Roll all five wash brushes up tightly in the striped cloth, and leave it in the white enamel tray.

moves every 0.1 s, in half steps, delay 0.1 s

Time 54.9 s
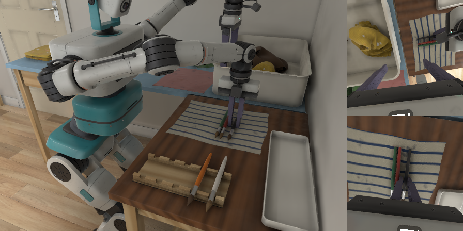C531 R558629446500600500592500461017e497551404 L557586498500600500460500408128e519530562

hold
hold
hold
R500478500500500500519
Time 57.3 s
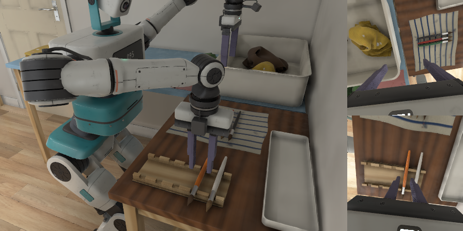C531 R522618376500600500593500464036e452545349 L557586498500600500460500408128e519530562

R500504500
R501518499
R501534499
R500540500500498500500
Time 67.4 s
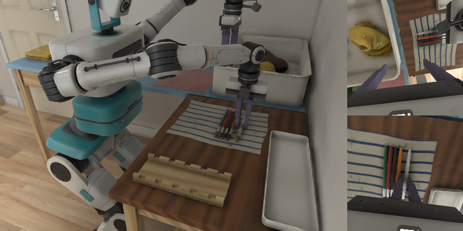C531 R564629444500600500592500461017e498555407 L557586498500600500460500408128e519530562

hold
R501480499 L514500485500480500460
R502460496 L526502469500456500460
R506446479 L535504455500440500460
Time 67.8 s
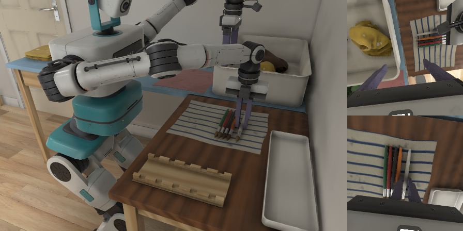C531 R564628444500600500592500461017e498555408 L558586497500600500466500406128e519530560

R508446458500500500515 L541504450500432500460e514484437
R506468431 L544504448500428500460e513484430
R501500408 L544504448500428500460e513492430
R501516395 L544510450501428499460e514500431
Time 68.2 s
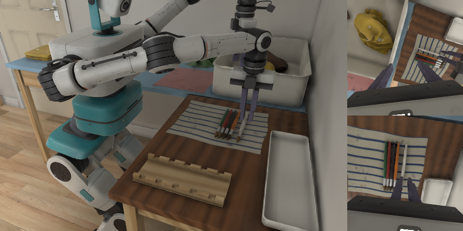C531 R566618435501600500592500461017e497551404 L567587487499600500515500401088e523527547

R499518399 L543516452500428497460e513506433
R499514421 L540528454499434499469e518520442
R501508446499500501500 L540544457499442499500e526536451
R500504473 L539570463499450499500
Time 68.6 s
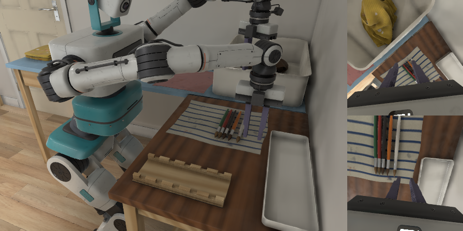C531 R566621414500600501592500461032e494552391 L577591476499600500564501423048e527529532

R501502492 L536590468499458499500
L534598472500464497500e529558472
L531596475500468497500e526558472
L522578480500476500500
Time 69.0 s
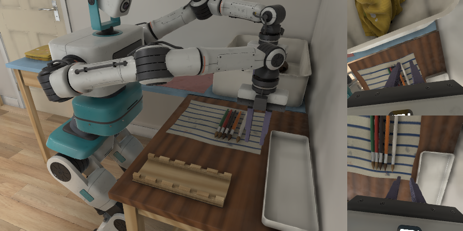C531 R566622410500600500592500461032e494553390 L585609469500600500586500449032e533540523

L515552487499484499500
L507526493499492499500
hold
hold
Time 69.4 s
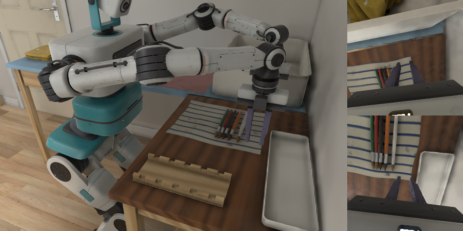C531 R566622410500600500592500461032e494553390 L588622466500600500592500461032e535548519

L500498500500500500500
hold
hold
R500514500 L501516499
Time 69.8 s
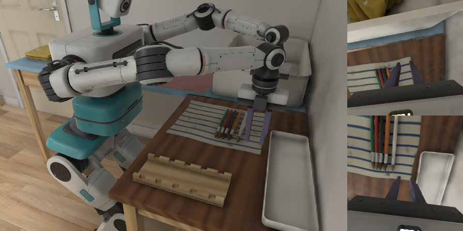C531 R566621410500600500592500461032e494553390 L589621466500600500592500461032e535548519

R503530500 L504530499
R504536499 L504536499
R500532500 L501532499
R499524499 L500526500
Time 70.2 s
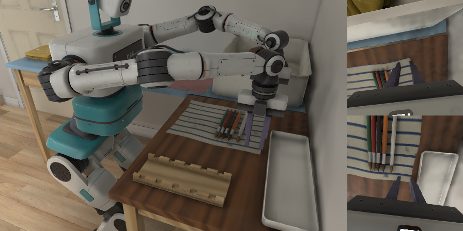C531 R567627410500600500592500461032e494555390 L589627466500600500592500461032e536550518

R499520499 L500518500
hold
R500506500 L500506500
hold
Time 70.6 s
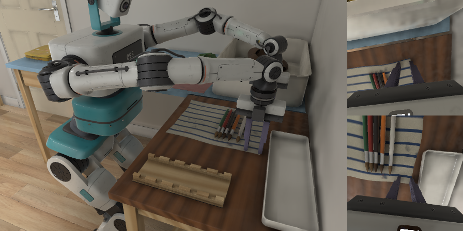C531 R566630410500600500592500461032e495557389 L589630466500600500592500461032e537552518

R500506500500500500490 L500506500500500500490
R500506500500500500490 L500506500500500500490
R500506500501500501490 L500506500500500500490
L500506500500500500490
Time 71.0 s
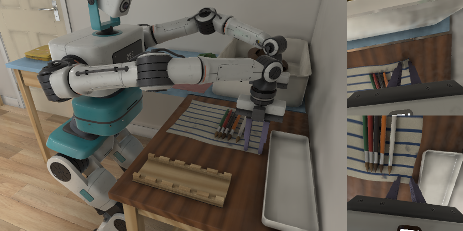C531 R566630410500600500592500461026e494557389 L589630466500600500592500461022e537552519

R500506500500500500490 L500506500501500501490
R500506500500500500490 L501506501501500501494
R501506499500500500494 L500506500500500500494
R500506500500500500494
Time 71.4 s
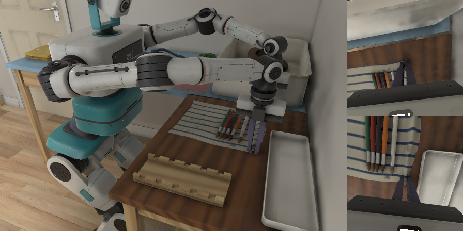C531 R566630410500600500592500461007e494557389 L589630466500600500592500462007e537552518

R500506500
hold
hold
hold
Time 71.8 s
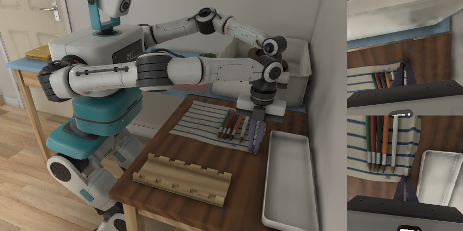C531 R566630410500600500592500461007e494557389 L589630466501600500592499462007e537552518

hold
hold
hold
hold
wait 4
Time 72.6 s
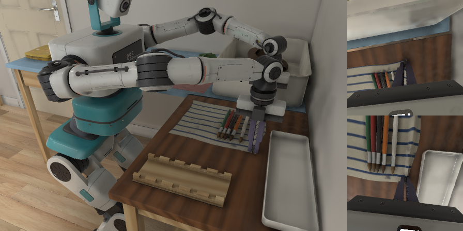C531 R566630410500600500592500461007e494557389 L589630466501600500592499462007e537552518

hold
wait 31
R496494501e499486501 L497494503
R491482502 L491482505
R488472505 L487472506
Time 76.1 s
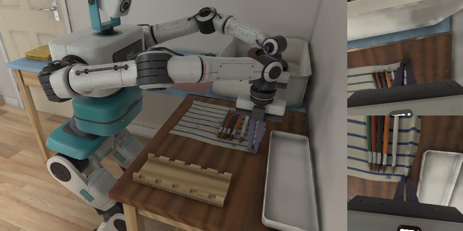C531 R566629411500600500592500461007e494556389 L589629466500600500592500461007e537551519

R484468506 L486470505
R481470509 L483472507
R478472511 L478472511
R474474513 L474472513
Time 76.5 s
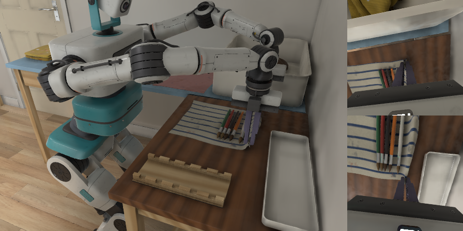C531 R562623412500600500592500461007e492550387 L585623467501600500592500462007e536547523

R471474512 L471474512
R471472512 L472474514e489472523
R471472512 L474472513e487472522
R471474512 L472472511e489476523
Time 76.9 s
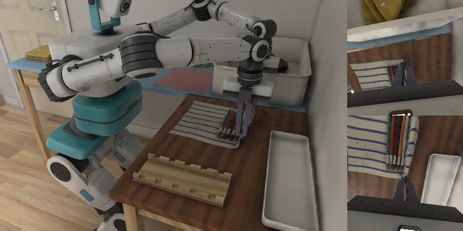C531 R556616415501600500592499461007e488545383 L579617470501600500592499462007e533540529

R471474512 L471474512e489478523
R471474512 L469478514
R469478514 L468482515
R465492515 L468492515
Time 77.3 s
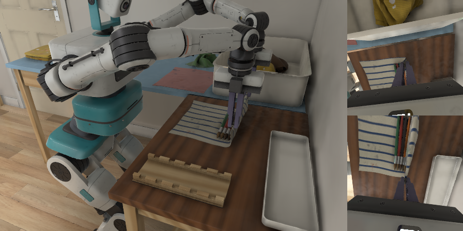C531 R549611417501600500592499461007e484540381 L572611473501600500592499462007e530535534

R465504515 L467502513
R467516513 L467512513
R468520515 L468520515
R468524515 L469524514
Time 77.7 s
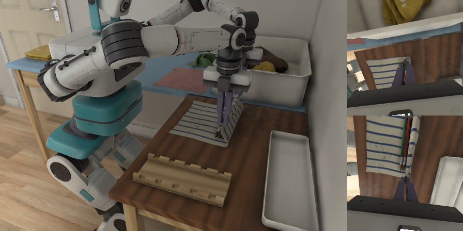C531 R542612421501600500592500461007e481538377 L565612476501600500592499461007e528533540

R469524514 L471524512
R472528511 L471528512500500503500
R475530511 L474530513e507520523
R475532511 L477532513
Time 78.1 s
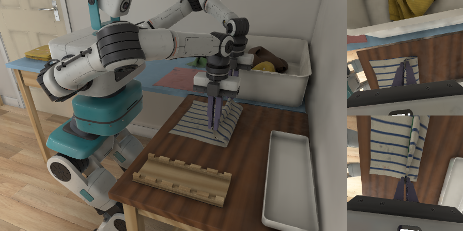C531 R535618423501600500592500461007e479538375 L558618479500600500592500462007e528534545

R477532510500500500511 L477532510500500500511
R478530509 L478530509
R481526509 L483526507
R488516505e500498503 L488516505
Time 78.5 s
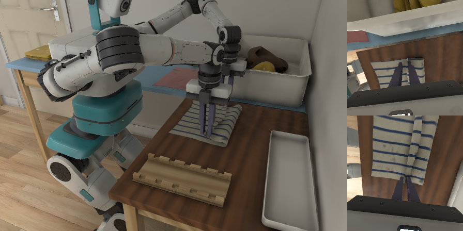C531 R530625426501600500592499461018e479539373 L553625481500600500592500462018e529537548

hold
hold
hold
hold
hold
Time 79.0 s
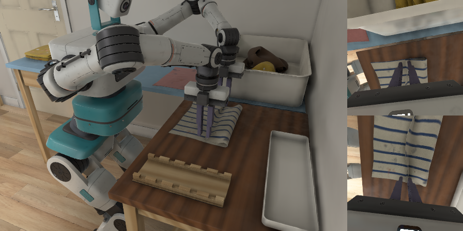C531 R529626426500600500592500461018e479539374 L552626481500600500592500461018e529537549

R484494506 L485494508
R468488515500500500514 L468486515500500500514
R456484520 L456482520
R450484522 L450484522
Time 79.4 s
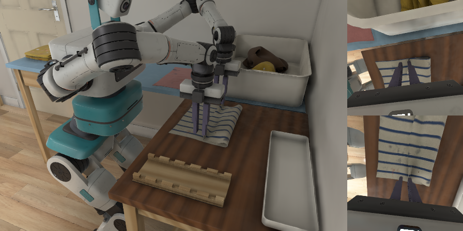C531 R525624428501600500592499461018e477537373 L548624483500600500592500461018e527536552

R436482527 L433484530e473482539
R423480533 L418480535
R429482531 L426482531
R448488522e487480506 L446490524
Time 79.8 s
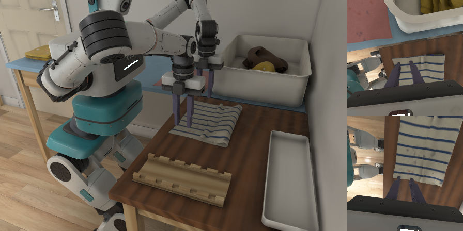C531 R510620434501600500592499461032e473532372 L532620490501600500592499461032e522533560

R474494513e494488505 L472496514
Re500496503
R500502500
hold
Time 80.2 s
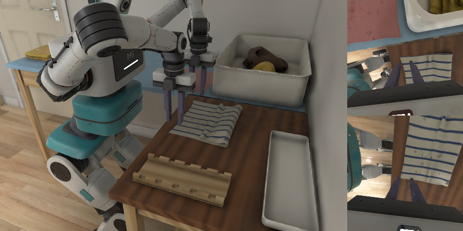C531 R505619436501600500592499461032e471529373 L527619492500600500592500461032e519532564

R500504500 L501502499
R504518499 L504518496
R507536496 L509536495
R506544498 L507542496
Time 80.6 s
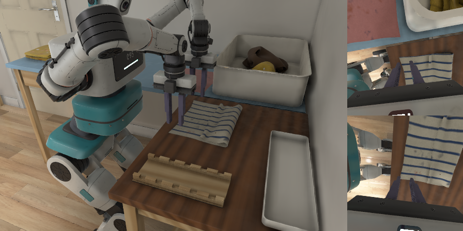C531 R505622436500600500592500461032e472530373 L528622491500600500592500461032e520533563

R503540500 L504540499e519530497
R500532500 L501532499e517530501
R500522500 L500524500
R499510499
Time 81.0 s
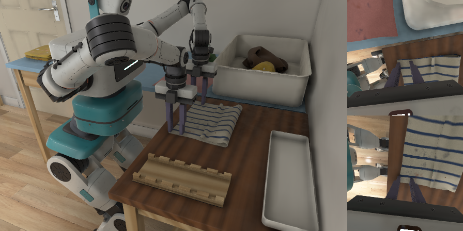C531 R506630436500600500592500461032e475534373 L529630491500600500592500462032e524538562

R500506500500500500490 L500506500500500500490
R500506500500500503490 L500506500500500500490
R500506500501500501490 L500506500500500500490
R499506499500500500490
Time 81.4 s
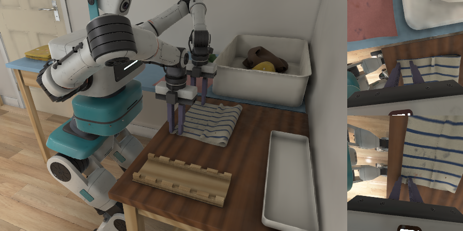C531 R506630436500600500592500461022e475534373 L529630491500600500592500461032e524538562

R499506499500500500490 L500508500500500500490
R499506499499500501490 L501506501500500500490
L501506501500500500490
R499506499500500500494 L501508501500500500490
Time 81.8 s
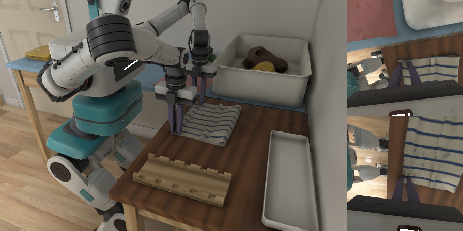C531 R506630436500600500592500461013e475534373 L529630491500600500592500461022e524538562

R499506499500500500494 L500506500500500500492
L499506501501500501494
L501508501501500501494
L501506501
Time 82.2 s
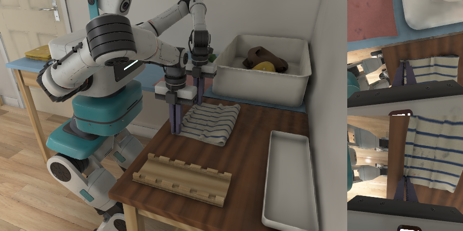C531 R506630436500600500592500461007e475534373 L529630491500600500592500461004e524538562

hold
hold
hold
hold
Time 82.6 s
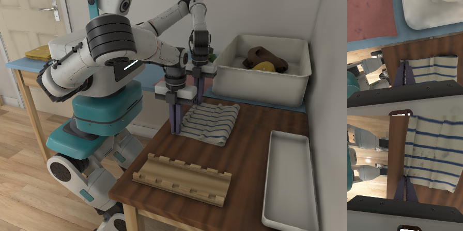C531 R506630436501600500592500461007e475534373 L529630491500600500592500461004e524539562

hold
hold
hold
hold
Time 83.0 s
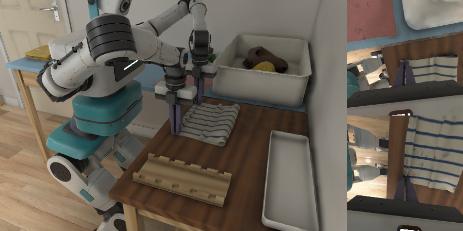C531 R506630436500600500592500461007e475534373 L529630491500600500592500461004e524539562

hold
hold
hold
hold
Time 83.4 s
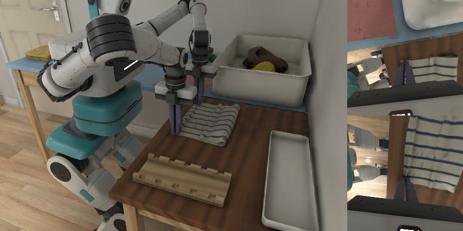C531 R506630436500600500592500461007e475534373 L529630491500600500592500461004e524539562

hold
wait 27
R504484496 L504484499
R510460494 L510460496
R519438491e480478496 L517436493500500500495
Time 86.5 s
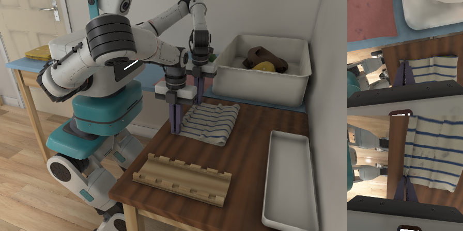C531 R506629436500600500592500461006e475534373 L529629491500600501592500461003e524538562

R525426489e479474500 L523424490
R533424487 L535426485500500500500
R542430481 L544430480
R551440476 L552440478e500480473
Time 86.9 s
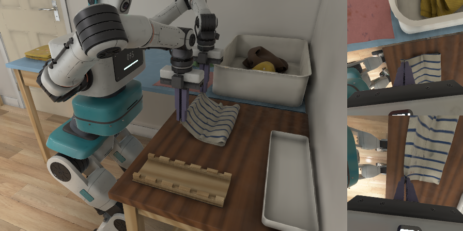C531 R512614433500600500592500461006e471529373 L535613489500600500592500461002e521534562

R560450474 L560450474e505482463
R567460470 L570460470e513490457
R573472468 L573470468e516498451
R574486466 L576484465e519504449
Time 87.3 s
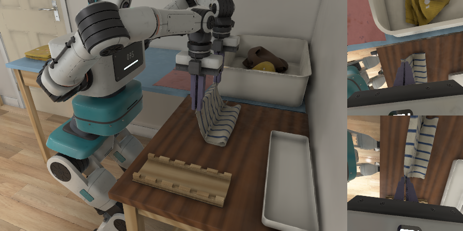C531 R525602428500600500592500461006e472529374 L548602483499600500592501461002e523531554

R577496467 L579496465e522510446
R577508467 L579510468e523516445
R574520466 L576522468e522522443
R569532469 L570532470e522528446
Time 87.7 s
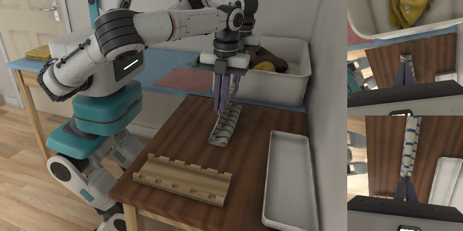C531 R541600421499600500592501461006e479533379 L565600476499600500592501461002e528533541

R561540473 L563542474e520532453
R551548479 L552548478
R541552483 L542552481
R531550486 L531552486
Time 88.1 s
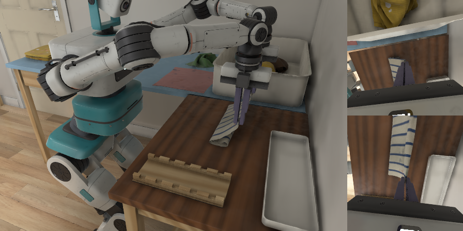C531 R555609415499600500592501461006e487541384 L578609470499600500592501461002e533540530

R520546490499500499516 L522548491499500499520
R516542494 L514544495
R512536495 L512538495
R506522498 L506522498
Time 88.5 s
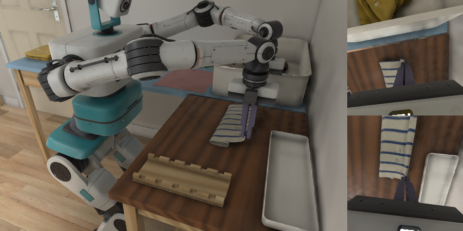C531 R560619413500600500592500461008e490548386 L584619468500600500592500461002e536547526

L501506499
hold
hold
hold
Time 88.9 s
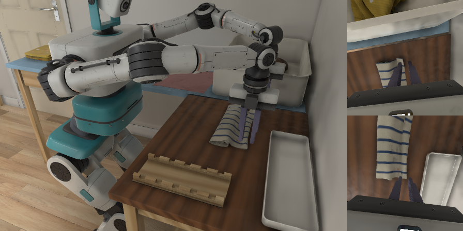C531 R561622413500600500592500461022e491549386 L584622468500600500592500461022e536548525

hold
hold
R500480500 L500478500
R497460500500500500540 L497458503500500500540
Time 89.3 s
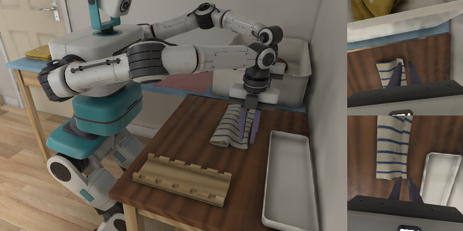C531 R561622413500600500592500461022e491549386 L584622468500600500592500461022e536548525

R480456507500500500540 L480456510500500500540
R458468516500500500540 L459468520500500500540
R433488524500500500540e463464464 L438488533500500500540e485466564
R419506529501500501539e459468459 L424506541500500500540e481470573
